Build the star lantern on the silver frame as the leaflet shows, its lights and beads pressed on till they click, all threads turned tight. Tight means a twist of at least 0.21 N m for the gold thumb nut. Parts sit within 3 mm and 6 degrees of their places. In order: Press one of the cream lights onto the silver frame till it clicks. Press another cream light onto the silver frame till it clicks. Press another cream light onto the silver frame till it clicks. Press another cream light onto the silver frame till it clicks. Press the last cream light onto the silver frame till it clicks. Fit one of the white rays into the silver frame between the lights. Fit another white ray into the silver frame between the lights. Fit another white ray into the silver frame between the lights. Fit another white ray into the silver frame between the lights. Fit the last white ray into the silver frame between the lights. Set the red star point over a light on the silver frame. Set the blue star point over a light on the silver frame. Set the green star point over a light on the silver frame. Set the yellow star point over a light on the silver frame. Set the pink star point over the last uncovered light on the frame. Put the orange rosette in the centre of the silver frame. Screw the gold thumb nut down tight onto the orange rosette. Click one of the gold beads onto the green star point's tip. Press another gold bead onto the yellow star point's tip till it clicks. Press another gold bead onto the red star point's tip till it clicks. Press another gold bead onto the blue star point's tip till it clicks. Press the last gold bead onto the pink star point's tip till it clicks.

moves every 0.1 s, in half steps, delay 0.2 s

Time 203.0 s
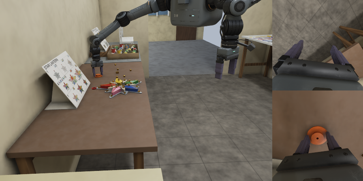C523 R412633657500600500590500544055e473520669 L600576469500600500419500441094e663469478

hold
hold
hold
R500500500500500500460
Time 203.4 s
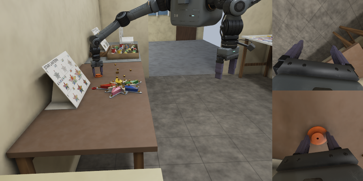C523 R412633657500600500590500544055e473520668 L600576469500600500419500441094e663469478

R500500500500500500462
hold
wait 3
R500488500
R502472498500498500500e496472522
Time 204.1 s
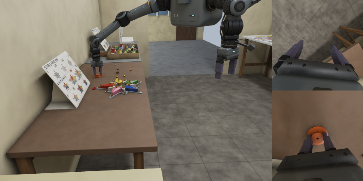C523 R412633657500600500590500544037e473520668 L600576469500600500419500441094e663469478

R509448489500490500500e497452540
R518430475500480500500
R538430453500460500500
R556442428498440498500
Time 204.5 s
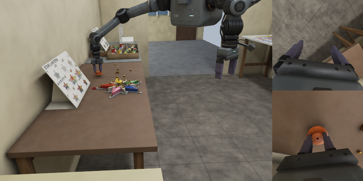C523 R414622654499600501586500551037e472511677 L600576470500600500419500441094e663469478

R567466413500430498500
R569486409500424498500
R571498407500422498500
R571500407500422500500e488494471
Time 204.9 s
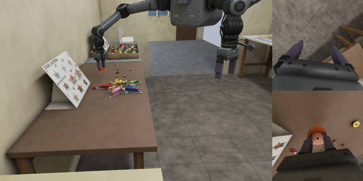C523 R426614639500600500556500583037e473505681 L600576470500600500419500441094e663469478

R571500407500424500500e485494461
R569500407498424500500e484498453
R571500409498422500500
R571500409500422500500
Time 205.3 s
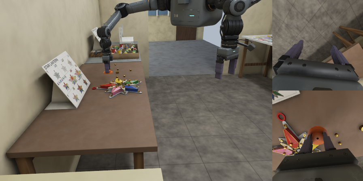C523 R442614618500600500499500600037e470504675 L600576469500600500419500441094e663469478

R571500407500424500500
R569504409500426498500
R560516422500434498500
R549528436500446500500e498508428
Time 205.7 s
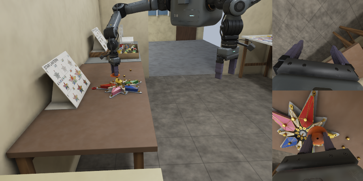C523 R460614596500600500437500577037e467505658 L600576469500600500419500441094e663469478

R531528460500468500500e502512454
R514520481500486500500e502510476
R504512496498494500500e501506492
hold
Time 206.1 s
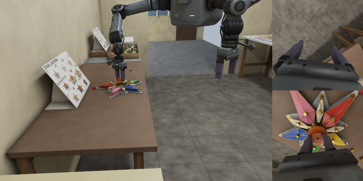C523 R467620586500600500418500557037e467508646 L600576469500600500419500441094e663469478

hold
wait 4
R498500498
hold
R498506498
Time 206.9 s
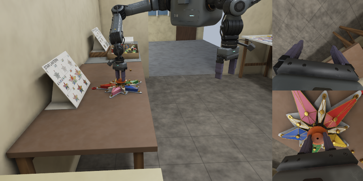C523 R467620586500600499417500556037e467508646 L600576469500600500419500441094e663469478

R500514500
R500518500
R500518500
R500520500
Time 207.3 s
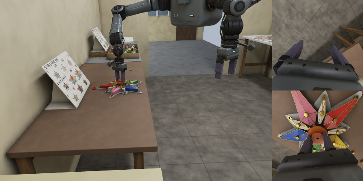C523 R467622585500600499417501556037e467509646 L600576469500600500419500441094e663469478

R500520500
R500520498
R500518500
R500512500
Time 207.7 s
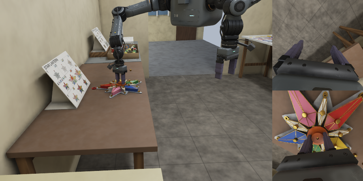C523 R467627585500600499417501556037e468512644 L600576470500600500419500441094e663469478

R500508500
hold
hold
R500502500500500500510
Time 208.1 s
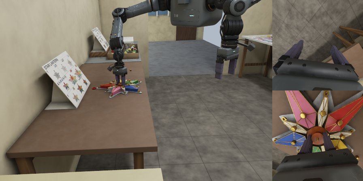C523 R467629585500600499417500556037e468513644 L600576469500600500419500441094e663469478

R500502500500500500509
hold
hold
hold
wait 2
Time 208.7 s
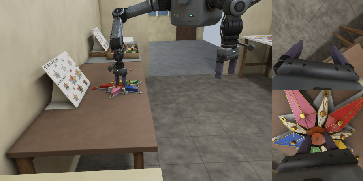C523 R467629585500600500417500556046e468513644 L600576469500600500419500441094e663469478

hold
R500488500
R500472500500500500497
R498452504
R499440512502502500500
R495450536502506500500
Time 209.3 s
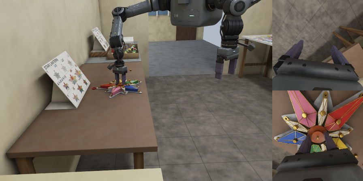C523 R467625585500600499417500556046e468512645 L600576469500600500419500441094e663469478

R489470561500510500500
R485486589500516500500
R481496609500518498500
R481502615500518498500e520484602
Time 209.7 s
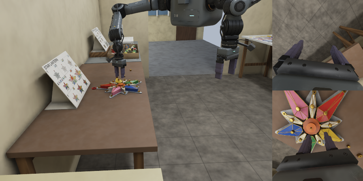C523 R465615599499600500422500562043e467505660 L600576469500600500419500441094e663469478

R483502617500520500500e526480598
R481500617500520500500e535488597
R481500617500520500500e541490593
R481500617500520500500
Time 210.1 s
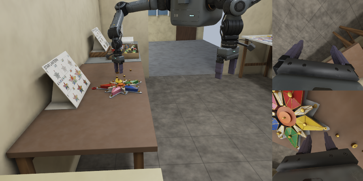C523 R461615621500600500431500572043e471502677 L600576469500600500419500441094e663469478

R481502617500520500500
R481508617502520500500
R481514615500518500500
R481528609500518500500
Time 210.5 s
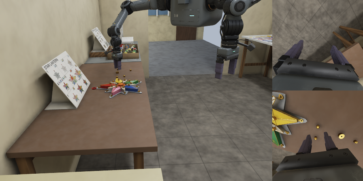C523 R457616648500600500443500582043e481500697 L600576470500600500419500441094e663469478

R484540601500518500500
R488536573500512500500
R492524548500508500500
R496512522
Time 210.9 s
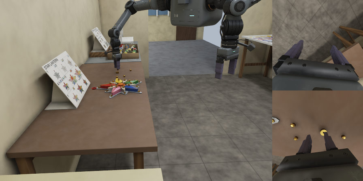C523 R453623672500600500455500589043e490500708 L600576470500600500419500441094e663469478

hold
hold
hold
hold
hold
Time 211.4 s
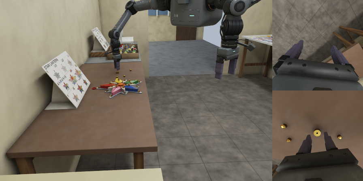C523 R453625675500600500456500590043e490500708 L600576469500600500419500441094e663469478

hold
hold
hold
R500500498
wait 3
R498508498
R498518498
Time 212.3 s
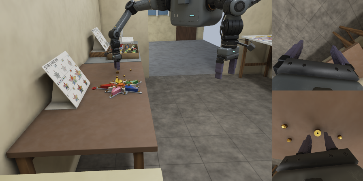C523 R453625675500600500456500590043e490500708 L600576469500600500419500441094e663469478

R500530498
R500536500
R500530500
R498520500
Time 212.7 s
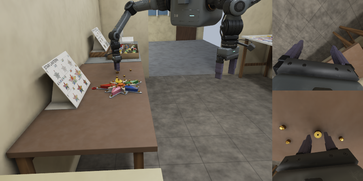C523 R452629674500600500456501590043e488501706 L600576469500600500419500441094e663469478

R500510500
hold
hold
R500500500500500500460
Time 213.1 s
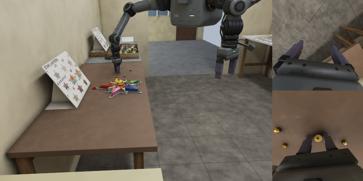C523 R452634674500600500456501590043e486504703 L600576469500600500419500441094e663469478

R500500500500500500460
R500500500500500500460
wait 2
R500500500500500500465
hold
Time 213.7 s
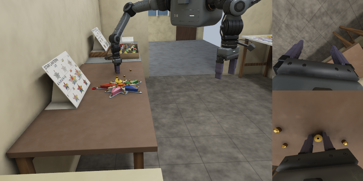C523 R452634674500600500456501590025e486504703 L600576469500600500419500441094e663469478

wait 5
R500488500
R500472498500498500500
R501448488500490500500
R504430468500478500500
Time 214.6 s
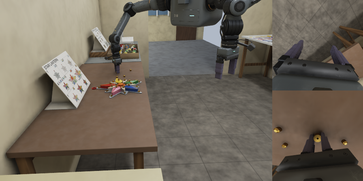C523 R452633674500600500456501590025e487503704 L600576469500600500419500441094e663469478

R511430439502458500500
R515444411502440500500
R517466391500428500500
R519486385500424498500
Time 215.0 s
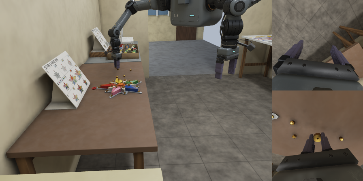C523 R454618664499600500436500577025e489499707 L600576470500600500419500441094e663469478

R521496383500422498500
R519498383500422500500e448508422
R521500385500422500500e449504412
R519500385498424500500e453502404
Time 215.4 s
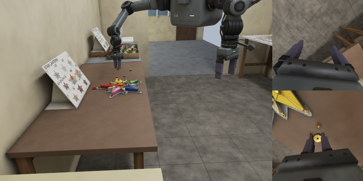C523 R458614642500600500406500535025e481501697 L600576469500600500419500441094e663469478

R519500385498424500500e461506405
R519500385500422500500e466506395
R523502385500422500500
R521504387500424500500
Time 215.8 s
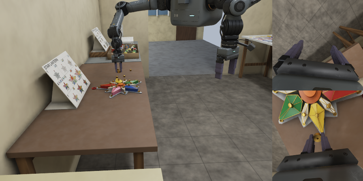C523 R462614616500600500403500475025e470502676 L600576469500600500419500441094e663469478

R516514403500434500500
R512526423500448500500
R507528456498470500500
R503522482498488500500
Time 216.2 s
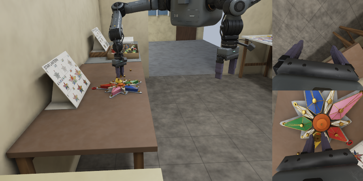C523 R466616592500600500432501427025e466503652 L600576469500600500419500441094e663469478

R502512496500496500500
hold
hold
R498500502
